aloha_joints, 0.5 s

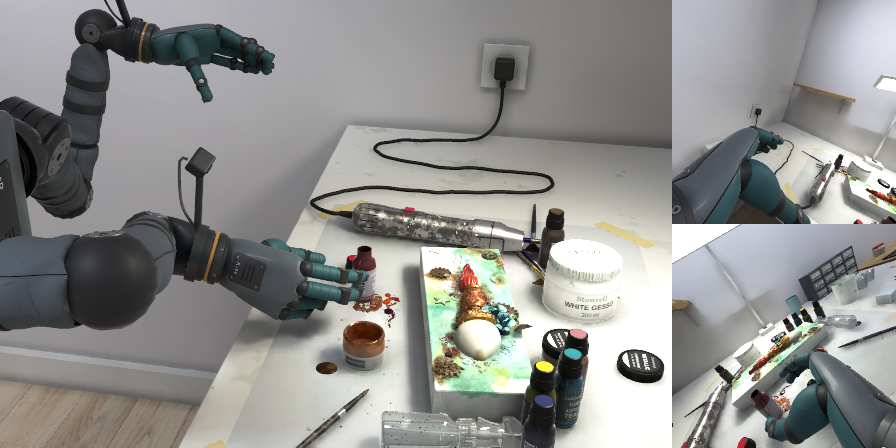R joints 97 -1 -108 111 -160 93 8, 463 150 57, 60 71 -37, 77 -64 0, 58, tips 15 10 124, 24 84 126, 6 83 125, -10 40 66, -21 39 59. L joints -22 44 101 127 90 -88 51, 259 442 200, 78 -39 -49, -57 -77 -29, 96, tips 15 12 123, 21 -106 124, 4 -106 125, -13 -107 122, -28 -104 102. Torso joints 487. Camera 620 -708 548, -16 88 -44, 98 19 1
[-0.386, 0.772, 1.765, 2.213, 1.565, -1.541, 0.888, 1.00, 0.015, 0.012, 0.123, 0.021, -0.106, 0.124, 0.004, -0.106, 0.125, -0.013, -0.107, 0.122, -0.028, -0.104, 0.102, 1.695, -0.025, -1.890, 1.929, -2.796, 1.625, 0.142, 0.61, 0.015, 0.010, 0.124, 0.024, 0.084, 0.126, 0.006, 0.083, 0.125, -0.010, 0.040, 0.066, -0.021, 0.039, 0.059, 0.487]

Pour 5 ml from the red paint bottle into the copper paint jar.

[-0.385, 0.766, 1.763, 2.215, 1.565, -1.540, 0.884, 1.00, 0.015, 0.012, 0.123, 0.021, -0.106, 0.124, 0.004, -0.106, 0.125, -0.013, -0.107, 0.122, -0.028, -0.104, 0.102, 1.580, -0.094, -1.858, 1.727, -2.871, 1.546, 0.055, 0.45, 0.015, 0.018, 0.124, 0.024, 0.076, 0.126, 0.006, 0.073, 0.125, -0.010, 0.040, 0.066, -0.021, 0.039, 0.059, 0.488]
